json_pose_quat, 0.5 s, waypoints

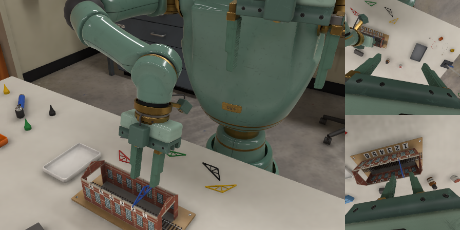R 573 -41 113, 26 -1 -97, 10 99 1, 36. L 542 161 365, 0 0 -100, 0 100 0, 110. Camera 984 230 550, -76 -39 -52, -46 89 0
{"right": {"position": [0.573, -0.041, 0.113], "rotation": [0.130, 0.050, 0.990, 0.000], "gripper": 0.036}, "left": {"position": [0.542, 0.161, 0.365], "rotation": [0.001, 0.000, -1.000, 0.000], "gripper": 0.110}}

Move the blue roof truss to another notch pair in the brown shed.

{"right": {"position": [0.577, -0.042, 0.086], "rotation": [0.131, 0.049, 0.990, -0.003], "gripper": 0.014}, "left": {"position": [0.542, 0.161, 0.366]}}
